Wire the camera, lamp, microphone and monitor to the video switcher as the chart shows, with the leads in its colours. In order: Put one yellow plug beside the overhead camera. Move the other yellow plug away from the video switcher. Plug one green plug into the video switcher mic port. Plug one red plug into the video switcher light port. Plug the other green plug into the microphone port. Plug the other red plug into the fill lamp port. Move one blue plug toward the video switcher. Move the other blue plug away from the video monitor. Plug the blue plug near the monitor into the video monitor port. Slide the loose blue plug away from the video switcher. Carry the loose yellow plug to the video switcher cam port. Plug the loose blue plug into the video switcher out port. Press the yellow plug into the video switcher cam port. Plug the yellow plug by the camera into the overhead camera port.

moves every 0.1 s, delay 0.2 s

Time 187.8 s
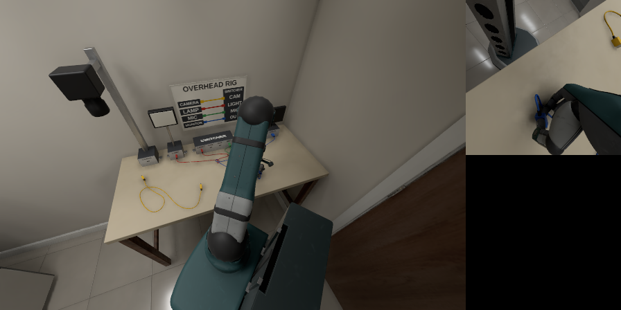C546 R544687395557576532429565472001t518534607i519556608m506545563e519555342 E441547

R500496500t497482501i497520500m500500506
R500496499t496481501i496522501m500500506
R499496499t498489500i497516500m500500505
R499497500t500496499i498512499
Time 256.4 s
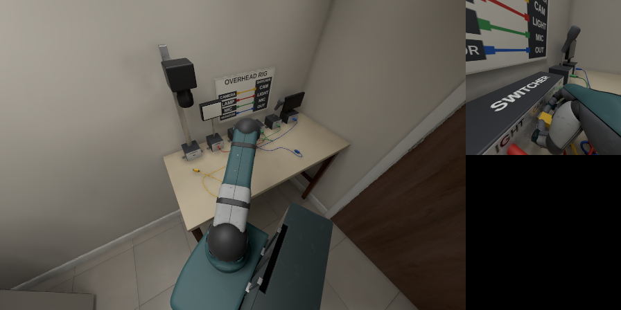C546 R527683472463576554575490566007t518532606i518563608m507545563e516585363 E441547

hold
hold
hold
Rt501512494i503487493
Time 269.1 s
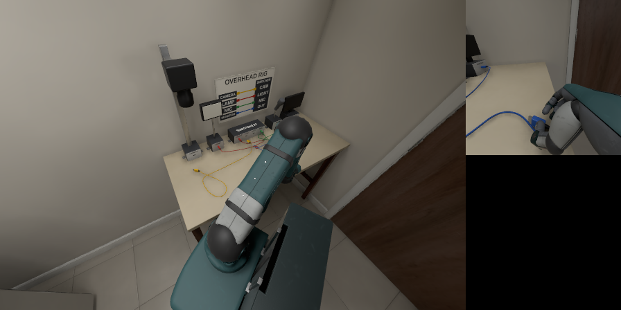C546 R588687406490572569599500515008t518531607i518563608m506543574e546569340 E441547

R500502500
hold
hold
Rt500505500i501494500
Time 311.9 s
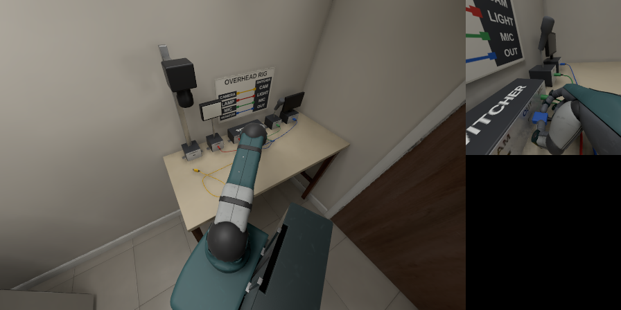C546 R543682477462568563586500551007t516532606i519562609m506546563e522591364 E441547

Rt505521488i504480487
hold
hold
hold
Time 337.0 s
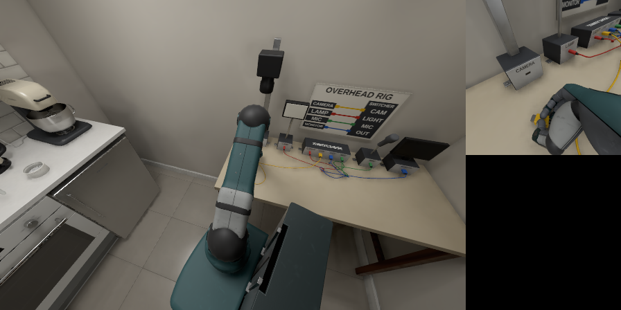C546 R532688433454571553589534531000t518538605i521550605m506543573e519566352 E441547

Rt502512494i500491495m500500497
Rt502509496i501492496m500500497
Rt502511494i501490494m500500497
R499503499t503513492i502489492m500500497
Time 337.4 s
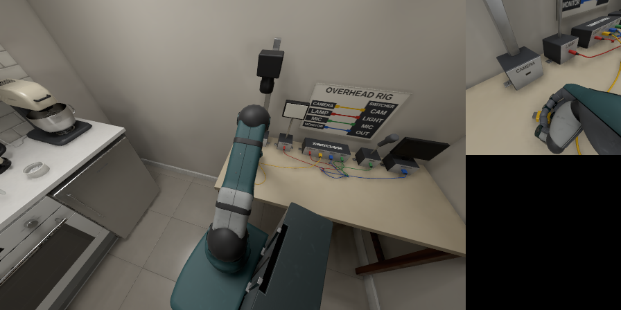C546 R532688434454571553589534532000t517540605i520550606m506544569e519566352 E441547

R499503499503498497500t503517490i503486490m500500497
R499503499506494492500t504518489i503485489m500500497
R499503500508492490500m500500497
R499504500510492489500i504484488
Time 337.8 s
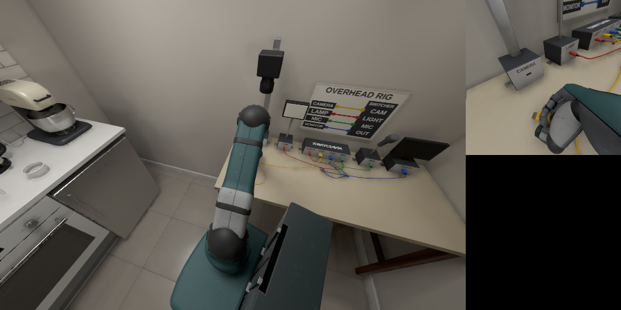C546 R532688434455571554589528537000t517540605i520549606m506544566e520567352 E441547

R499504500511493489500t504519488m500501498
R499503500510494490500
R499503501507496493500m500501499
hold
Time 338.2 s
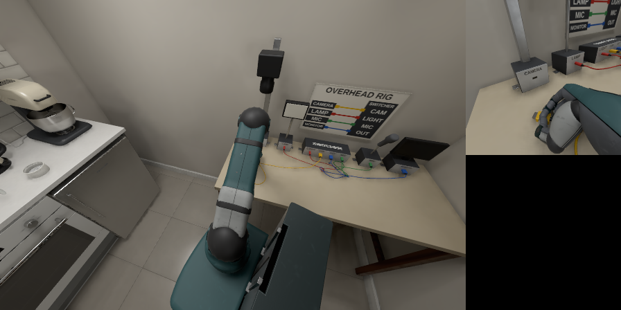C546 R532688433461569560587507549000t517540606i520549607m506544563e520570355 E441547

R499502501501500500500
hold
hold
R499501501498501502500
R499501501496501503500
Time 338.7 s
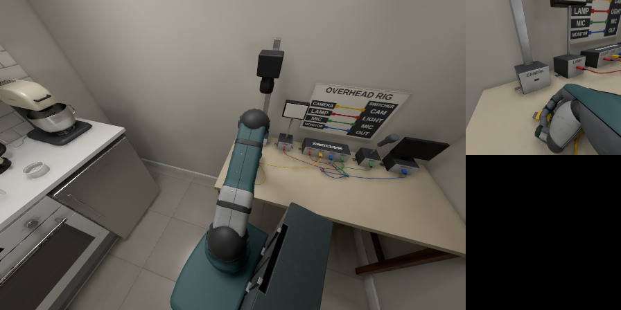C546 R532689434462568562587503550000t517540606i520549607m507545563e520572355 E441547

R500501501494502505500
R500501501493504507500
R500501501493505508500
R500502500493506509500i504484487
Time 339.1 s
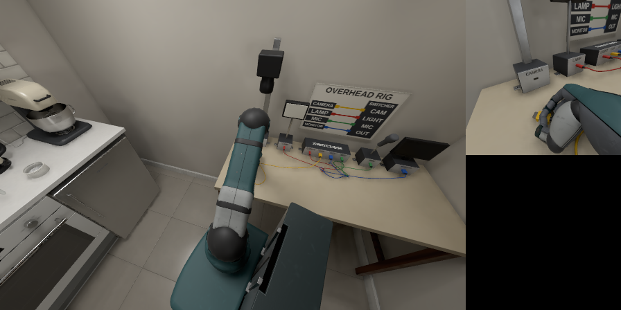C546 R532688434459570559588511547000t517540606i520549607m507545563e520569354 E441547

R500502500493506509500
R499502500493507509500
R499503500494507509500
R499503499494508509500
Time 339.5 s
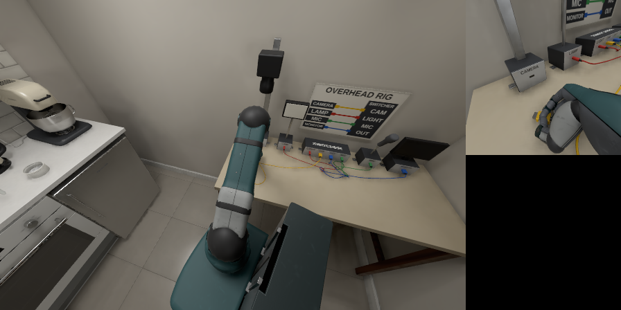C546 R532688434456570556589526538000t517540606i520549607m507545563e520567353 E441547

R499503499494509510500i504485488
R499503499495509509500
R499503499497505505500
R499503499498502502500
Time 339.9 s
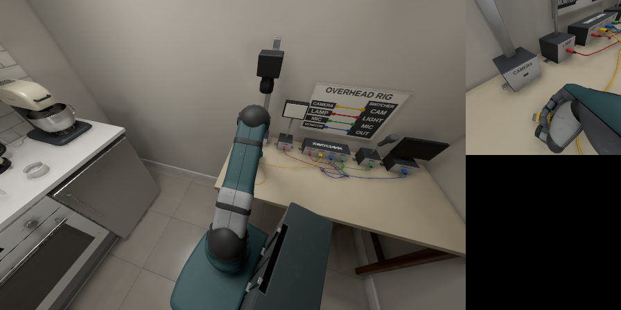C546 R532687434453569556588540524000t517540606i520549607m507545563e519566352 E441547

hold
Rt504519488i504485488
R500500500500500500500t503514491i503489491m500501498
Rt502510494i502493494m500501497
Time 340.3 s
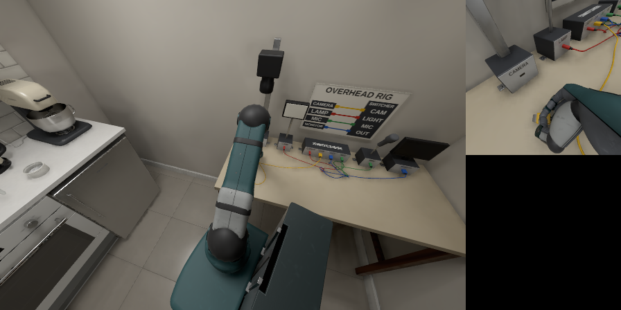C546 R533687434453568556588543521000t517540606i520549607m507545563e519566352 E441547

Rt502505497i502497497
Rt501500499i500501500m500501498
Ri500501500m500499502
Rt500499499i499501500m500498505
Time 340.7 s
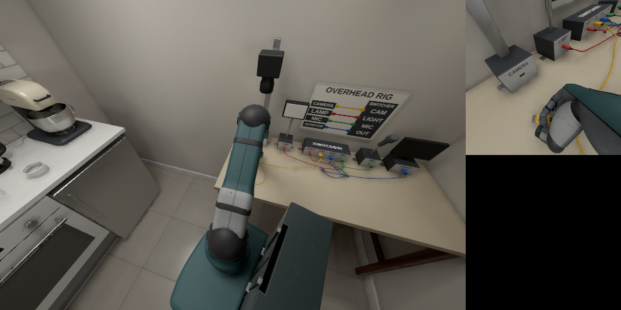C546 R533687434453569556588543521000t517540605i521550607m507546560e519566352 E441547

R500500500501498498500i500501500m500499505
R500500499503493493500t500495501i499506501m500499506
R500500499506489489500t500489502i498514502m500498507
R501500499508489488500t500487501i497517501m500499508
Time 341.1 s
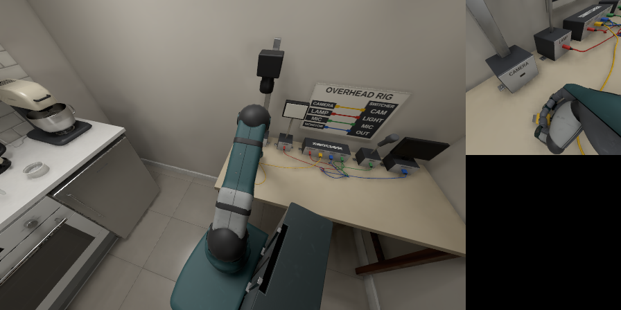C546 R533687434454569555589539526000t517538605i520553607m507544565e520566352 E441547

R501501500508491488500t500489501i498513500m500500506
R500501501509492489500t500494500i498509500m500501504
R499501500509493489500t500498500
R500500500509494490500i500500499
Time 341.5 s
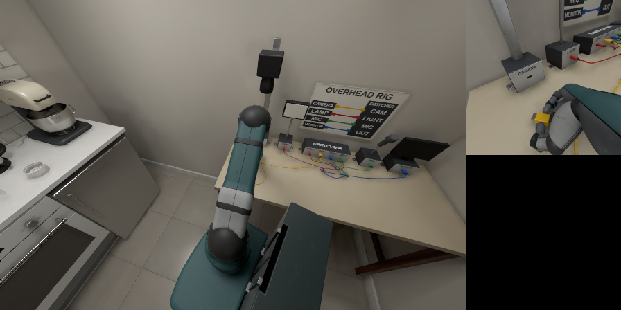C546 R533688434458571557589519542017t517525607i517570608m507543573e520568353 E441547

R500500500508496492500i500498500
R500500500506497494500t500501500i500497500
R500501501504498496500i500498500
R500501501
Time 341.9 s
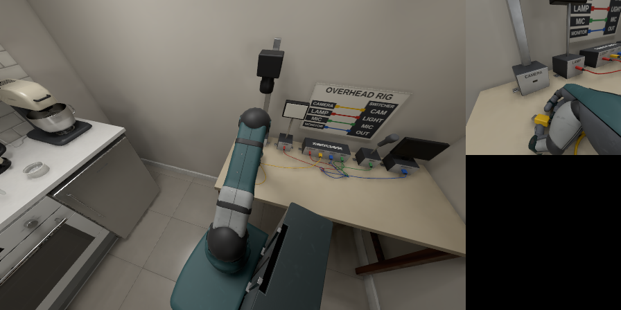C546 R533688434462569562587504549018t517524606i517570608m507544574e521571355 E441547

R499503500
R499504500
R500505500
R500505500
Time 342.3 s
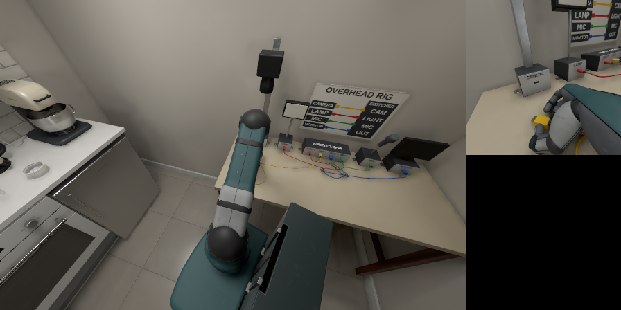C546 R533689434463568563586500551016t517525606i517569608m507544574e521572356 E441547

R500504500501500499500
R500502500
R500501500500500500500
hold
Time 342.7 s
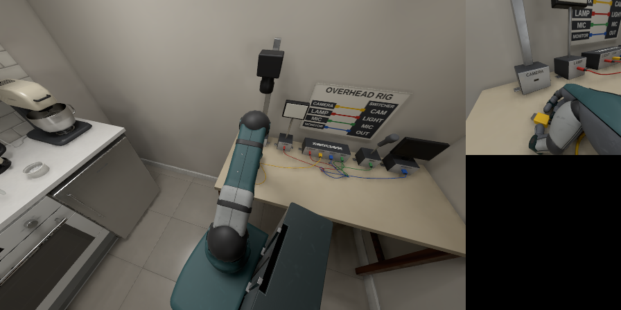C546 R533690434463568563586499551016t517525606i517569608m507544574e521574356 E441547

Rm499500500
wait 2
Rt501504500i501495500
Rt501505500
Ri500495500m501500500
Rt499498500i500495500
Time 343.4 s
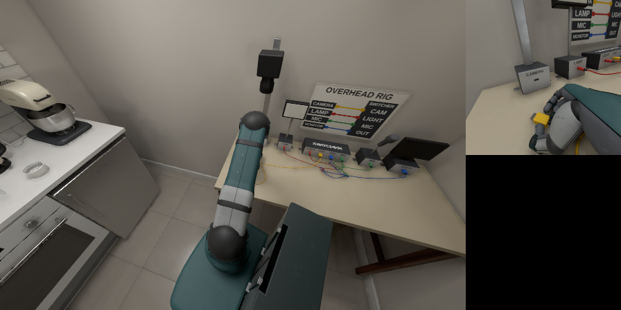C546 R533690434463568563586499551012t517528607i518566608m506544574e521574356 E441547

Rt499497500i500495500
Ri501495500
Ri501495500
Rt501505498i501496498
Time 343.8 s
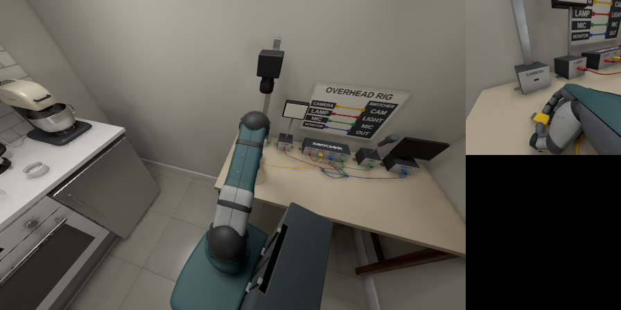C546 R533690434463568563586499551011t517527607i518561608m507544574e521574356 E441547

Rt502513495i502491494m500500497
Rt502519491i503485489
Rt501518491i503483488m500500497
Rt502520490i504480487m500500497
